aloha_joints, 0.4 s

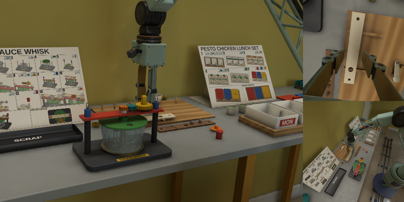R joints 87 36 96 0 48 -88, 67 -798 932, 0 0 -100, 0 -100 0, 56. Torso joints 22. Base. Camera 651 259 1303, -48 -83 -28, -87 48 6
[1.526, 0.629, 1.671, 0.006, 0.844, -1.528, 0.32, 0.022, 0.000, 0.000, 0.000]

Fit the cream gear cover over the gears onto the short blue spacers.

[1.525, 0.652, 1.695, -0.001, 0.792, -1.522, 0.32, 0.022, 0.000, 0.000, 0.000]
